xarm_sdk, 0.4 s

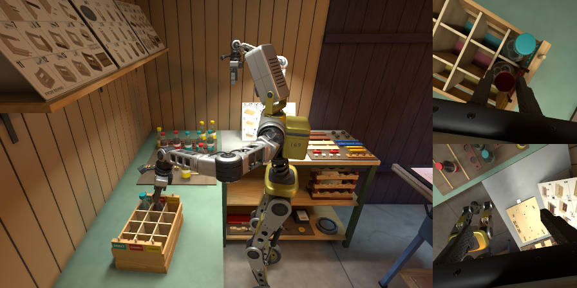R 302 -356 509, 0 0 -100, 0 -100 0, 110. L 497 409 171, 27 12 -95, 40 -92 0, 37. Base. Camera 60 1130 826, 21 -87 -45, -97 -23 0
right.set_servo_cartesian([301.7, -356.2, 509.3, 179.9, 0.0, 0.0])
right.set_gripper_position(850)
left.set_servo_cartesian([497.0, 409.5, 171.1, -179.8, -17.5, 23.5])
left.set_gripper_position(284)
base.move(0.0, 0.0, 0.0)

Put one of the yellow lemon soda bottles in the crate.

right.set_servo_cartesian([301.6, -356.2, 509.4, 179.9, 0.0, 0.0])
left.set_servo_cartesian([497.2, 392.6, 216.5, -180.3, -18.1, 21.6])
